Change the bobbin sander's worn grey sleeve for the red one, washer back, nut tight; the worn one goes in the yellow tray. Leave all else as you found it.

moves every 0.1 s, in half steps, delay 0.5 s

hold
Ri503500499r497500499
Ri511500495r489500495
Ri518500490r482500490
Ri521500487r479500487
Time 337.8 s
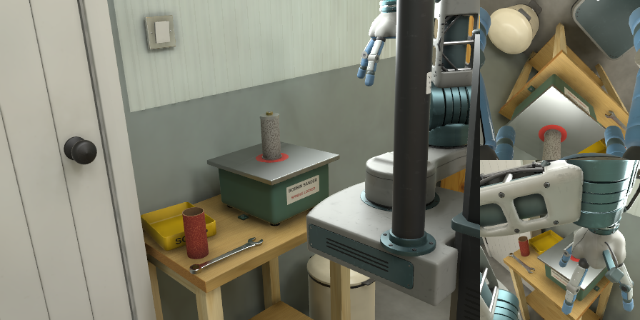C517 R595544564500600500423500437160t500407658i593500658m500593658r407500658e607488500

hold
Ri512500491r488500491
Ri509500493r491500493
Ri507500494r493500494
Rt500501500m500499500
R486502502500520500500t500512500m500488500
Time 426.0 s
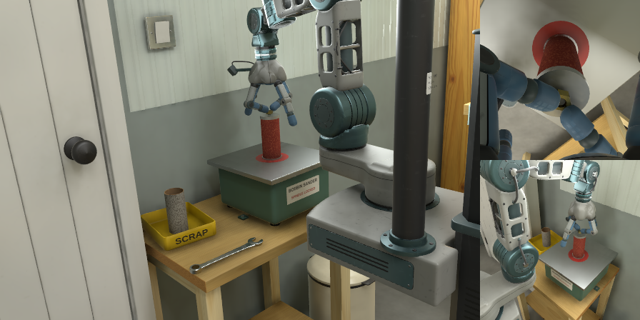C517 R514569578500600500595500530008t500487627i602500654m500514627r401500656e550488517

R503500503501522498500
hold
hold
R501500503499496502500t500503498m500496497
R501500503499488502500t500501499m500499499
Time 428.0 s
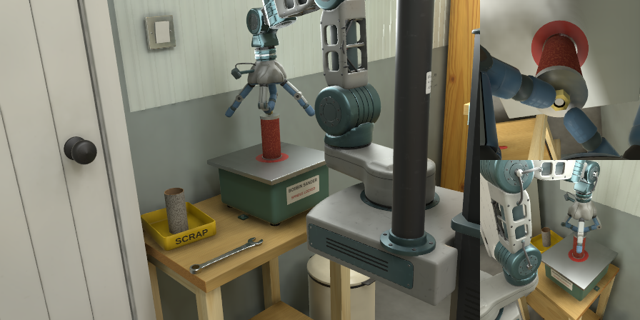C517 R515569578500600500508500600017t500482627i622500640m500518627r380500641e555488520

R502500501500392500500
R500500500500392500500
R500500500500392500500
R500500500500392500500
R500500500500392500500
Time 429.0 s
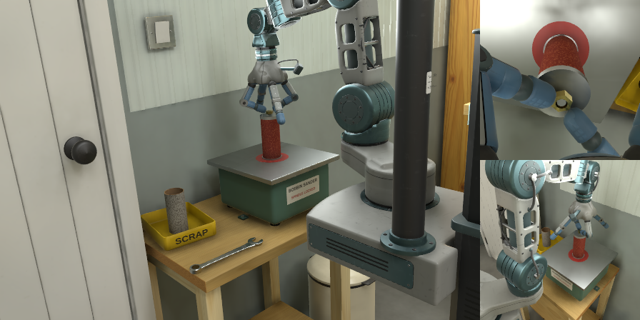C517 R515569578500600500411500453017t500482627i623500639m500518627r376500638e562488526

R500500500502400501500
R500500500500438500500
R500500500500478500500
hold
hold
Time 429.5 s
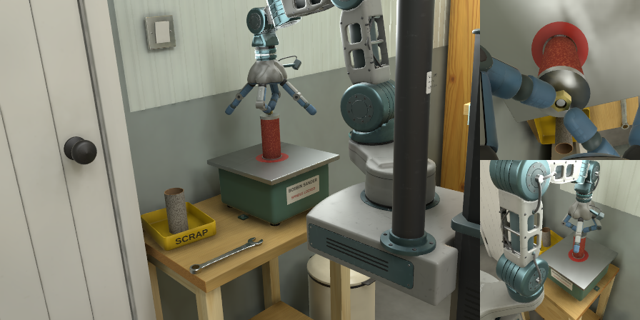C517 R515569578500600500492500400017t500482627i624500639m500518627r376500638e564489529

R500500500500504500500t500505500m500495500
R500500500500506500500
R500500500500508500500t500505500m500495500
R500500500500516500500t500505500m500499500
R500502500500550500500t500501499m500499499
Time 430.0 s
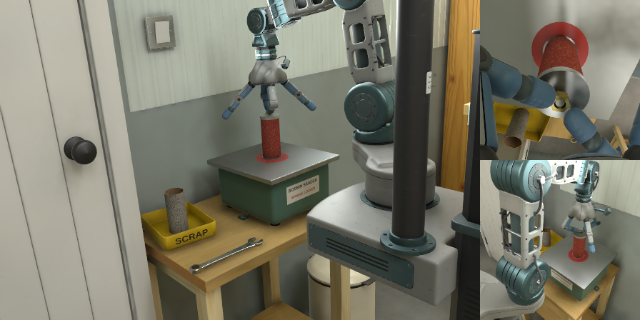C517 R515569578500600500511500401017t500482627i624500639m500518627r376500638e565489529

R500502500500588500500t500501498i499500501m500496497r502500502
R498502499500606500500i497500503m500495496r505500504e496500498
R500502500500608500500t500502498i495500504r506500505
R500502500500608500500i495500504r507500505
R499502502498608499500i494500505r506500505
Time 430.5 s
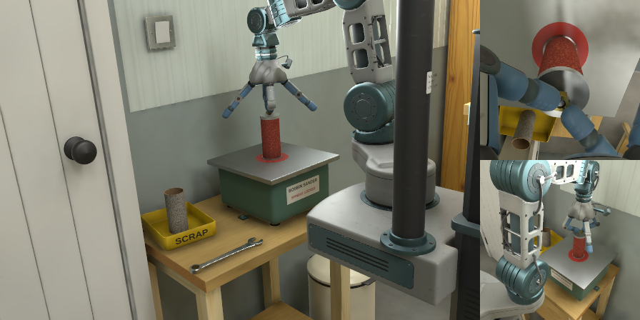C517 R515569578500600500491500400009t500487628i624500639m500515628r376500638e565489528

R499500502498606499500i493500505m500495496r506500504
R499500502500606500500t500503497i493500505r506500504
R501502503500608500500t500504497i493500505m500494495r507500505
R501502503500608500500i493500505r506500504
R501500503500608500500i493500505r507500504
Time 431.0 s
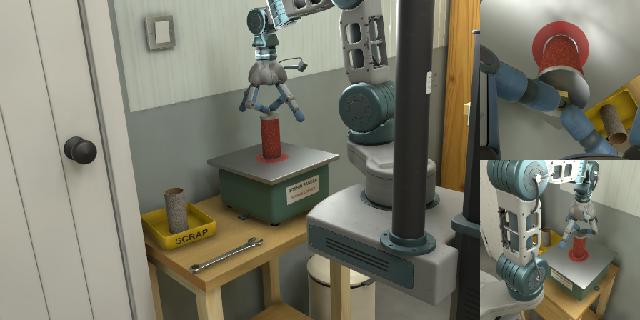C517 R515569578500600500407500462008t500487627i617500644m500514627r385500645e563488527

R501500503500608500500i495500503r507500504
R501502503500608500500i499500501r507500504
R501502503499608502500
R501502503499608502500r505500503
R501502503500608500500i503500498
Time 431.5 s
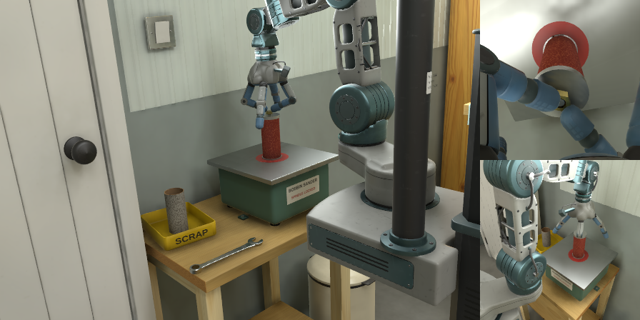C517 R514569578500600500419500558008t500487627i606500652m500514627r395500651e560488524

R501502503500608500500
R501502503500608500500
R501502503500608500500
R501502503500608500500
R501502503500608500500e488500492
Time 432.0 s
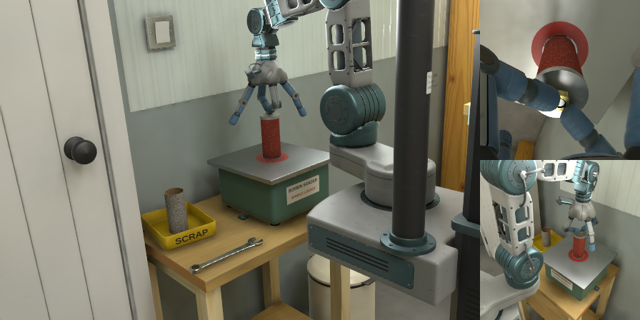C517 R514569578500600500506500600008t500487627i607500652m500514627r402500656e555488521

R501502503500608500500
R502502501500606500500
R502502501500608500500
R502502501500608500500
R502502501500600500500
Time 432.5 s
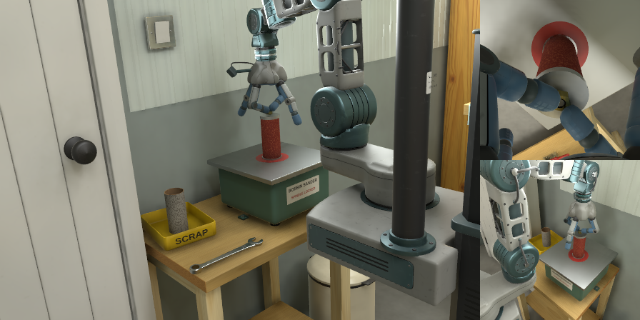C517 R514569578500600500582500557008t500487627i608500651m500514627r403500656e551488518

R502500501500562500500
R502500501500522500500
R502500501500504500500
hold
hold
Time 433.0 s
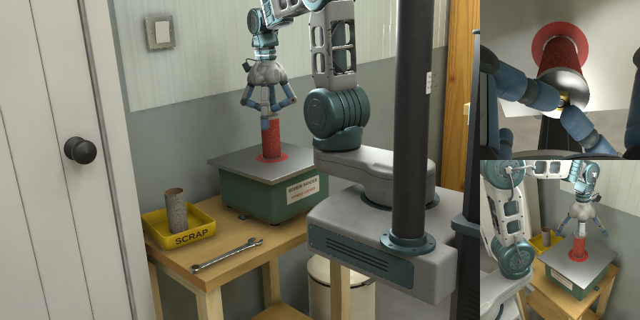C517 R514569578500600500591500458008t500487627i608500651m500514627r403500656e546488515

R502500501500496500500t500503498m500496497
R502500501500488500500t500501499m500498499
R502502501500452500500t500499500m500501500
R502502501500414500500t500497500m500504500
R502500501500396500500t500496500
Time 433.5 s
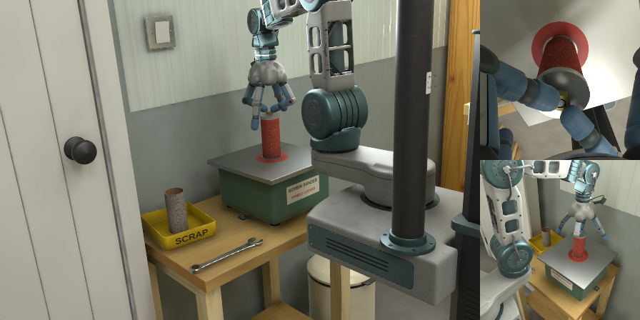C517 R514569578500600500589500454008t500487627i608500651m500514627r403500656e545488515

R500500500500394500500
R500500500500394500500
R500500500500394500500t500499500i508500495r487500493
R500500500498394499500i511500492r485500491e523500517
R500500500498394499500r485500491
